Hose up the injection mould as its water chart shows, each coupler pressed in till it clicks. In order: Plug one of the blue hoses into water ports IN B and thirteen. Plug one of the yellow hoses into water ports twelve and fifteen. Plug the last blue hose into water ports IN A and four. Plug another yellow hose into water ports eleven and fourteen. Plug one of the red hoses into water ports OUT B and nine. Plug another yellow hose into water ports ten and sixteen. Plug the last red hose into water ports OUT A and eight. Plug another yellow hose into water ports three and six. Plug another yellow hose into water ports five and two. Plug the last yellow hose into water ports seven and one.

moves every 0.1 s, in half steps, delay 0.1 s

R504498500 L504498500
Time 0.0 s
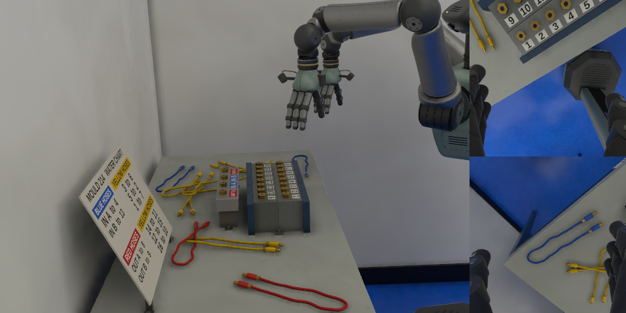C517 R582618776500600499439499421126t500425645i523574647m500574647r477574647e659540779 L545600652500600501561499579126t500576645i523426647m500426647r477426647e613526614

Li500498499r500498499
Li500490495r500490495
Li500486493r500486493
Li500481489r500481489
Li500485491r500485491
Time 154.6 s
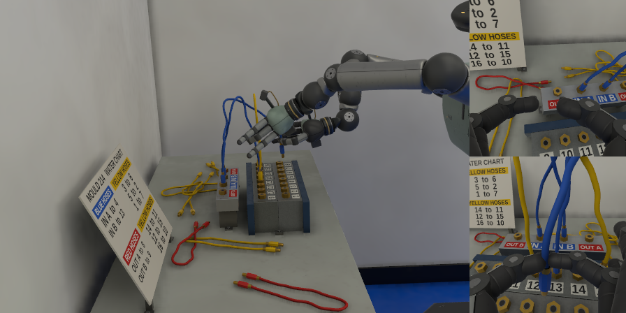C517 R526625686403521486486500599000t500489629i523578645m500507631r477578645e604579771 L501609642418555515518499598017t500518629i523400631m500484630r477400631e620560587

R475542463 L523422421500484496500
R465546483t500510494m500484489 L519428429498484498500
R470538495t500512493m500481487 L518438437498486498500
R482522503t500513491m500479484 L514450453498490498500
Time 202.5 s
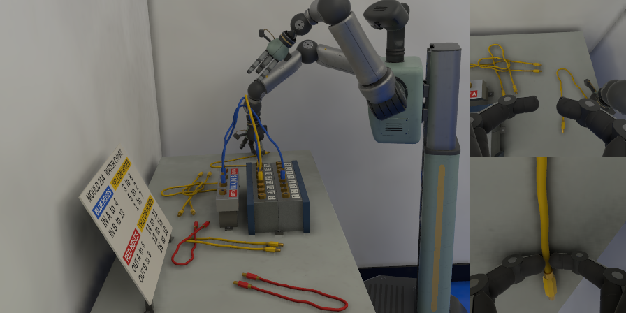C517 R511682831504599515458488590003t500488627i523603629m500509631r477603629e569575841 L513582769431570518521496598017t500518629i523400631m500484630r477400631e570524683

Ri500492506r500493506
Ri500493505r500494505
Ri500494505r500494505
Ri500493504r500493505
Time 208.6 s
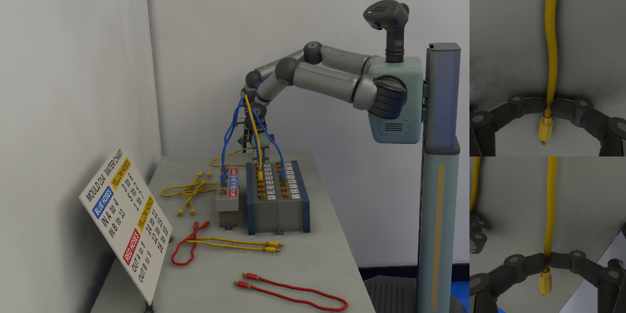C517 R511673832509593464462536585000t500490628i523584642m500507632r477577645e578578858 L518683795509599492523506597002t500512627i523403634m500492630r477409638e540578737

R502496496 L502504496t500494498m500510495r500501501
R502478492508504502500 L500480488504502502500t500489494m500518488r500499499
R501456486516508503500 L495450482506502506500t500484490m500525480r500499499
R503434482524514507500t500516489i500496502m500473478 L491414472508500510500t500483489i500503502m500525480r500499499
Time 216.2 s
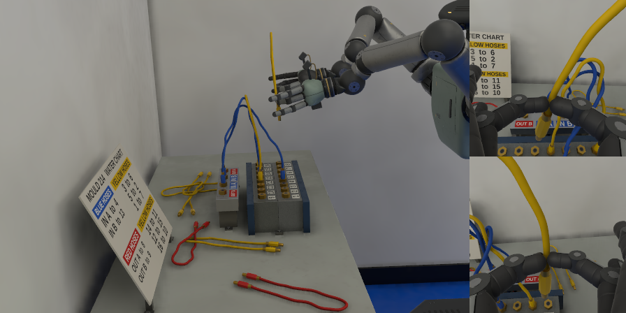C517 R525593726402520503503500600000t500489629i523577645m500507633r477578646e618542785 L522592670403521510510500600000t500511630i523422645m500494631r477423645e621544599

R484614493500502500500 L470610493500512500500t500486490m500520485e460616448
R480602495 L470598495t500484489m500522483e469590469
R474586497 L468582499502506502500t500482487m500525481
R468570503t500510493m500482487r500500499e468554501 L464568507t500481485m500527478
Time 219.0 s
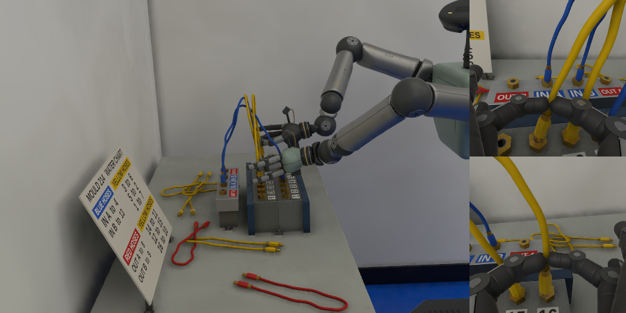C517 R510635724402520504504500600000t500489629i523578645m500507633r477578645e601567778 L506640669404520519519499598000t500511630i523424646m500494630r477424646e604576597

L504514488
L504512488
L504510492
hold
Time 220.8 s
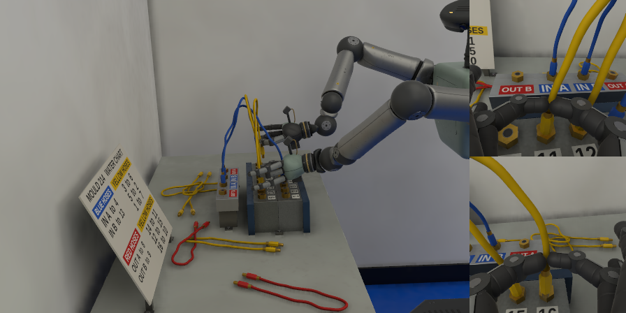C517 R511635724402520504504500600000t500489629i523578645m500507633r477578645e600567778 L506644667404519518519499598000t500511629i523423645m500494630r477422645e603578597

L504516498t500483487i500497499m500524481r500498499
L504502498t500491493i500488494m500512491r500489495
L502502498t500502498i500485492m500497499r500481490
L506504498498500498500t500505499i500483489m500492500r500483489
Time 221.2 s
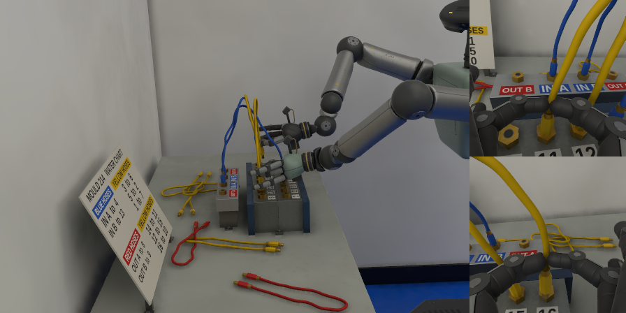C517 R510635724402520504504500600000t500489629i523578645m500507633r477578645e600567778 L506643667404520518519499598000t500511630i523418643m500494630r477419643e604577596

L522504495t500506500i500486490m500491501r500485489
L536498491498500498500t500502500i500490492m500495501e511502480
L540482492498500492500t500503500m500496500e521496467
L542472494497500482500t500504500m500498500e528490461
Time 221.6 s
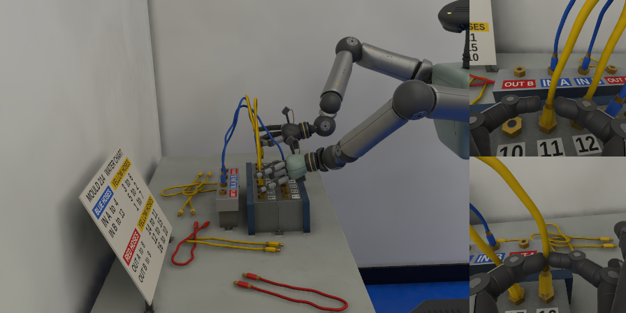C517 R510635724402520504504500600000t500489629i523578645m500507633r477578645e601567778 L510644666404522518519500598012t500515629i523400631m500486630r477399631e605577594

L546462496495502474500t500505500e532496455
R506494500 L548452494495502470500t500505501e531488463
R510478490 L547442486495500472500t500505501
R511460476500498498500 L543434476495496476500t500503501
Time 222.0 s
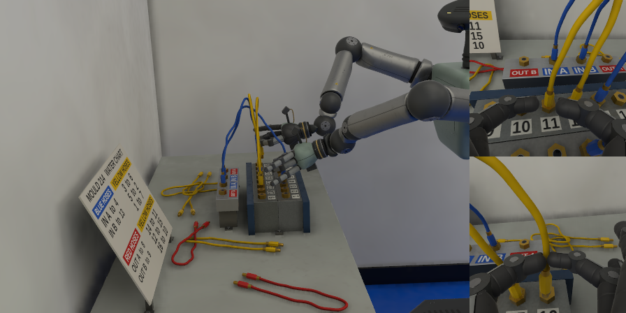C517 R510635724402520504504500600000t500489629i523578645m500507633r477578645e601567779 L518638664409538518519500598016t500518628i523398629m500484630r477397629e612575585

R508450462 L539422466497492480500t500499500
R504450450498498500500 L536408459497490484500
R490478444 L534402453498490488500t500498500
R476508449500498500500 L534398451500488492500e546450488
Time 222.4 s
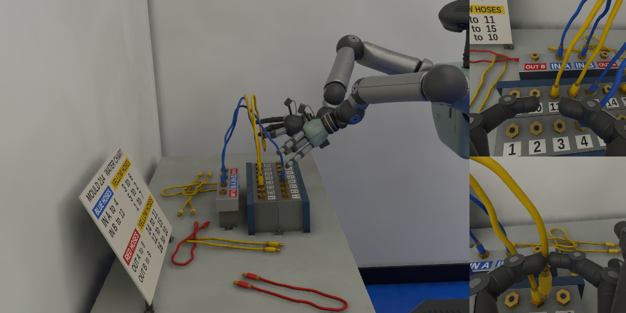C517 R512625716402521502502500600000t500489629i523578645m500507633r477578646e601565776 L527623658415551513515500599018t500519629i523398629m500484630r477397629e620565582

R468532455t500511493m500482487 L532398453500488492500e546452490
R469536463 L530398455498488494500e544458492
R475534471t500510494m500483488 L528408457498488494500e542460496
R481526479t500511493m500481486 L525420463500490496500e538464500
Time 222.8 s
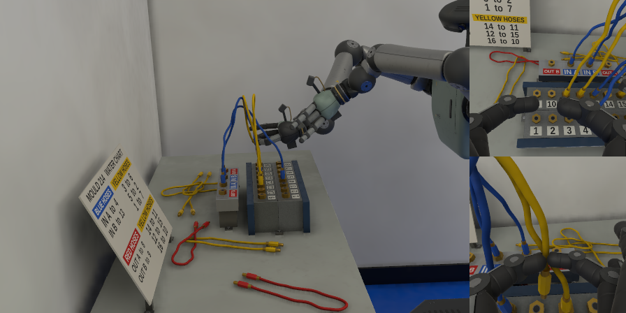C517 R505630705402521502502500600000t500489629i523578645m500507633r477578646e597570765 L534601647417555506507500600017t500518629i523398629m500484630r477397629e631555578

R492514490t500513491m500478483 L521436473500492496500
R498506500t500515490m500476481 L515456483
Rt500516488m500474478 L508476494
Rt500518487m500472475 L502492498498498500500
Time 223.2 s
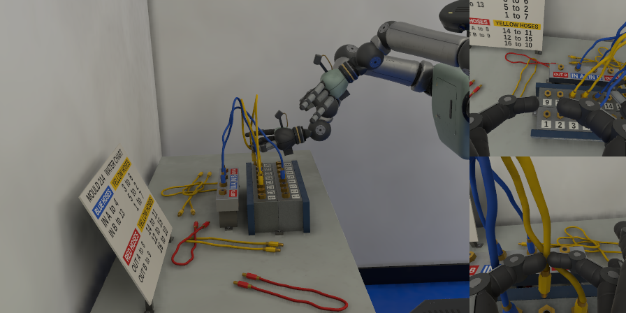C517 R502633702402521502502500600000t500489629i523578645m500507633r477578646e596573762 L538588641418557502502499600017t500518629i523398629m500484630r477397629e637550578

Rt500518486m500471474
hold
hold
hold
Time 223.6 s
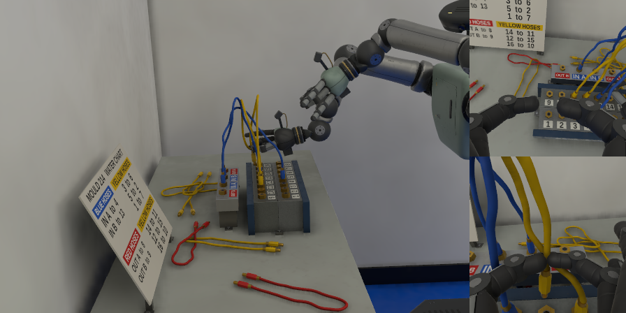C517 R502634702402521501501500600000t500490629i523578645m500507632r477578646e596573762 L538587640418557501501500600017t500518629i523398629m500484630r477397629e638549578

Rt500518486
L502498504
hold
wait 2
R514506501
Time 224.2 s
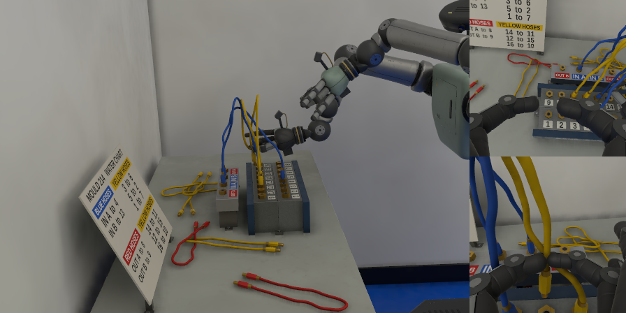C517 R502634702402521501501500600000t500490629i523578645m500507632r477578646e596573762 L538587640418557501501500600017t500518629i523398629m500484630r477397629e637549578

R524512501
R524518503
R520518505
R510518506
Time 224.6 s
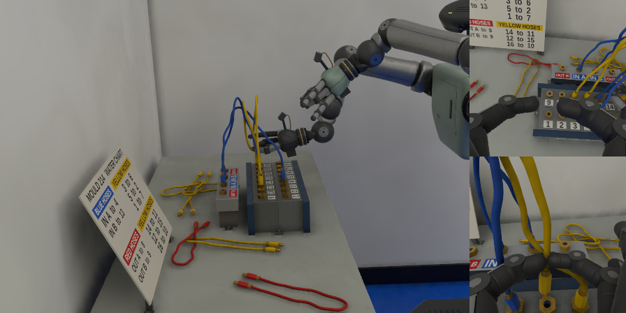C517 R505635702402521501501500600000t500490629i523578645m500507632r477578646e596574762 L538587640418557501501500600017t500518629i523398629m500484630r477397629e637549578

R502520506
R498520506
R496522508m500471474
R496522508
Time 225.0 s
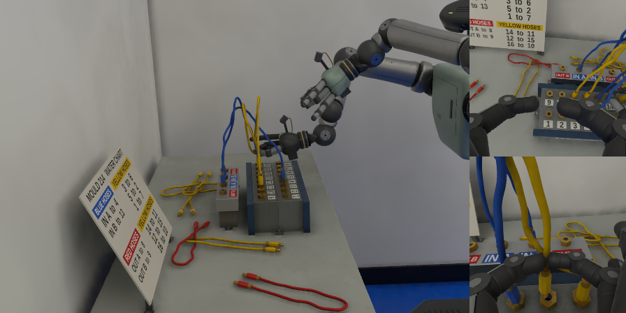C517 R506637701402520501501500600000t500490629i523578645m500506632r477578646e595575761 L538587640418557501501500600017t500518629i523398629m500484630r477397629e637549578

R498524508
R500524508t500519486
R504524506
R510526504 L500498504
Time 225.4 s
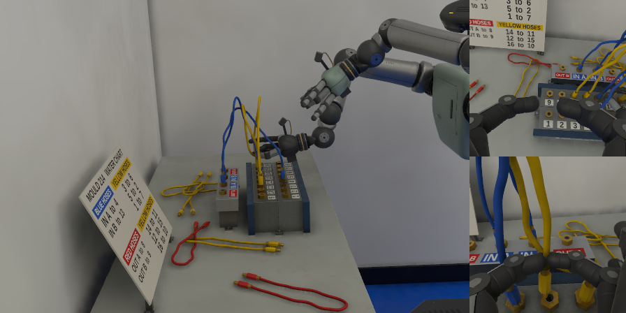C517 R505639701402520501501500600000t500489629i523578645m500506632r477578646e595576760 L539587640418557501501500600017t500518629i523398629m500484630r477397629e637549578

R512526502
R508526504
hold
hold
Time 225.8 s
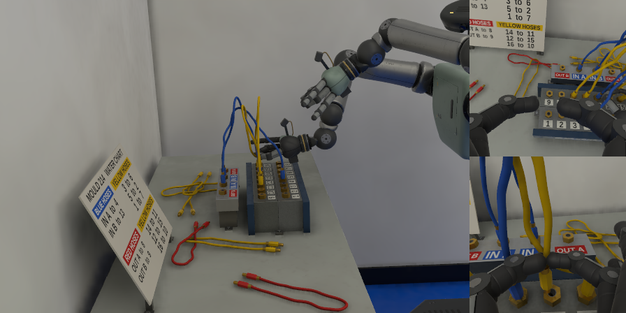C517 R507640700402520502502500600000t500490629i523578645m500506632r477578646e594577760 L539586640418557501501500600017t500518629i523398629m500484630r477397629e637549578

R504516508
R504506508
R502500508
R502494506
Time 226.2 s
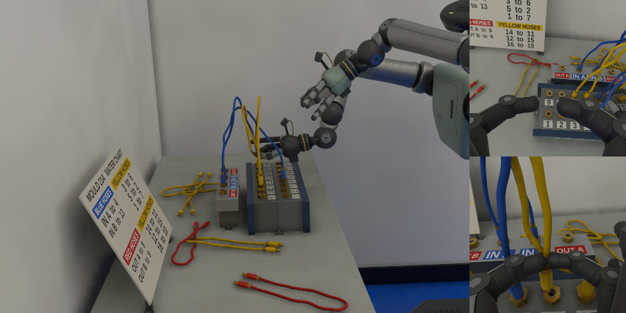C517 R507639700402521502501500600000t500490629i523578645m500506632r477578646e595577760 L538587640418557501501500600017t500518629i523398629m500484630r477397629e637549578

R502488506
R504484506
R504490504
hold
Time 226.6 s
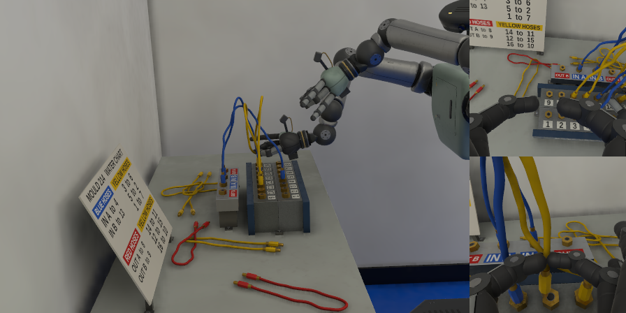C517 R506637701402521501501499600000t500490629i523578645m500506632r477578646e595575761 L538587640418557501501500600017t500518629i523398629m500484630r477397629e637549578

hold
hold
hold
hold
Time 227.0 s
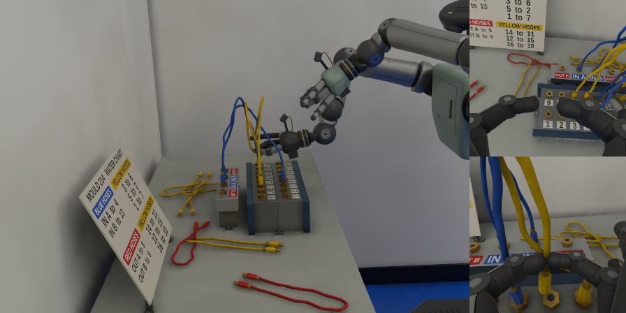C517 R506636701402521501501500600000t500490629i523578645m500506632r477578646e595575761 L538587640418557501501500600017t500518629i523398629m500484630r477397629e638549578

hold
hold
R516498503
R526496503
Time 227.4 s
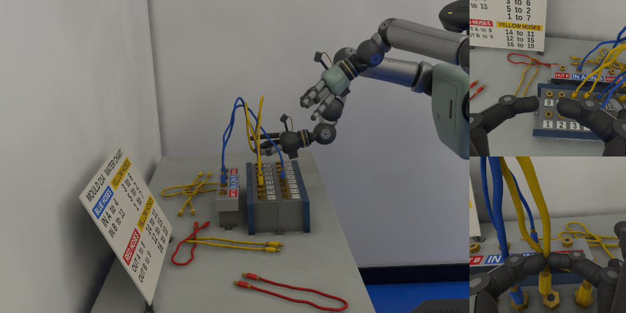C517 R506636700402521501501500600000t500490629i523578645m500506632r477578646e595575761 L538587640418557501501500600017t500518629i523398629m500484630r477397629e638549578

R530496503
R532496501
R530496501t500517487m500472476
R528494501t500514490i500497501m500477482r500498500
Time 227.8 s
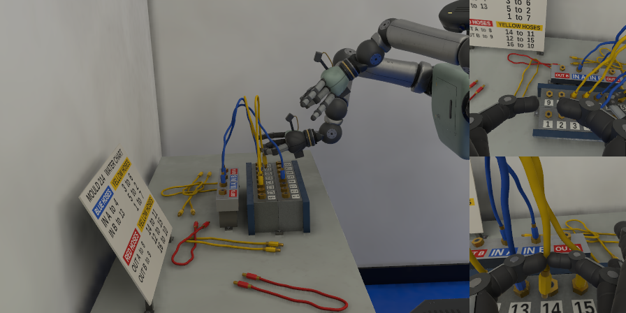C517 R512636701402521501501500600000t500490629i523578645m500506632r477578646e595576763 L538587640418557501501500600017t500518629i523398629m500484630r477397629e638549578

R518494501t500511493i500496501m500482487r500497501
Rt500510494i500498501m500483488
Ri500501500r500501500
hold
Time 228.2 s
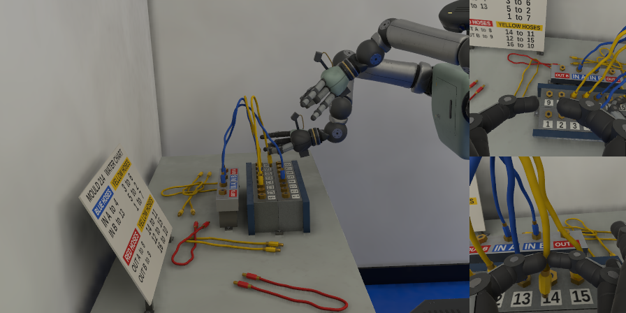C517 R516635700402521501501500600000t500489630i523575646m500507633r477575646e595578764 L538587640418557501501500600017t500518629i523398629m500484630r477397629e638549578

Ri500501499
Ri500501499r500501499
hold
hold
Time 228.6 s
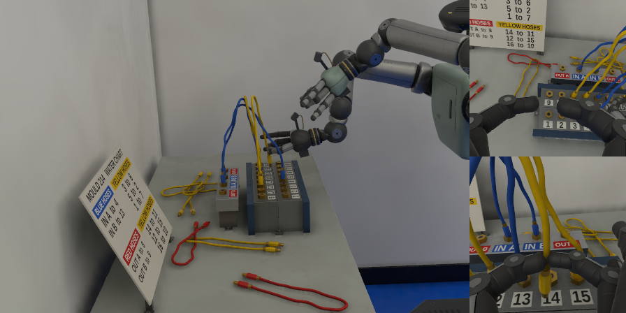C517 R515635700402521501501500600000t500489630i523576646m500507633r477577646e595578764 L538587640418557501501500600017t500518629i523398629m500484630r477397629e638549578

R496496502500506500500
R490496504500512500500
R488496504500516500500
R488496506500516500500
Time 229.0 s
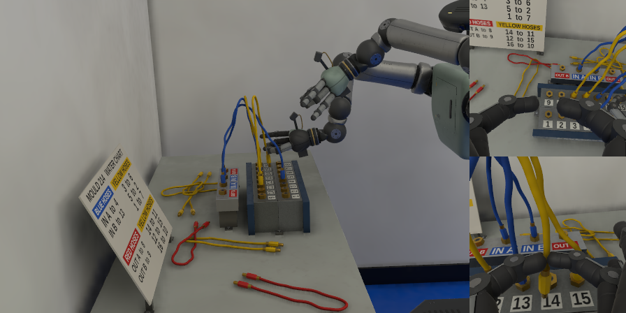C517 R514635701402521506506500600000t500489630i523577645m500507633r477577645e594580762 L538587640418557501501500600017t500518629i523398629m500484630r477397629e638549578

R484496507500514502500
R480496507500510502500
R478498507498506500500
R476498509
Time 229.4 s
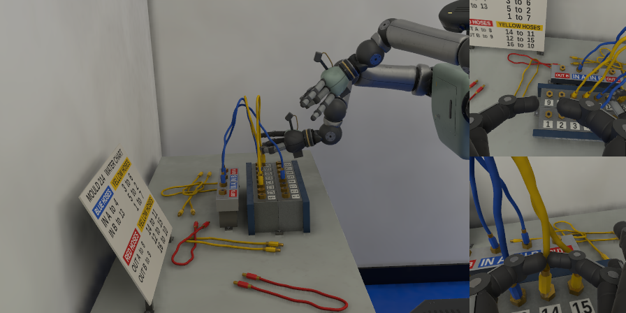C517 R510635702403521515516500599000t500489630i523577645m500507633r477577645e593585756 L538587640418557501501500600017t500518629i523398629m500484630r477397629e638549578

R474496509
R476498507
R486498505t500511493m500482487
R496496502
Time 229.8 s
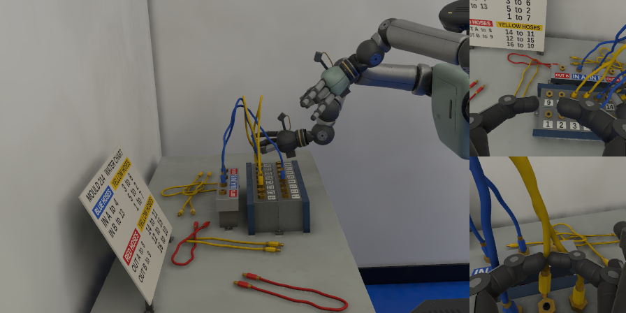C517 R504635703404521516517500599000t500489630i523577645m500507633r477577645e593583756 L538587640418557501501500600017t500518629i523398629m500484630r477397629e638549578

Rt500512492m500479484
Rt500514490m500477481
Rt500516489m500474479
Rt500517487m500472476
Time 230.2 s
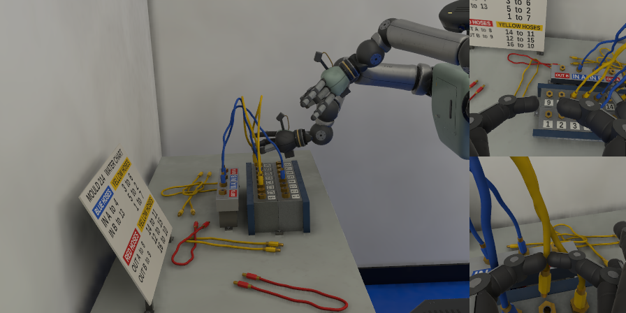C517 R504635703404521516517500599000t500489630i523577645m500507633r477577645e593583756 L538587640418557501501500600017t500518629i523398629m500484630r477397629e638549578

Rt500519486m500470473
R510502504
R520506503
R520512503
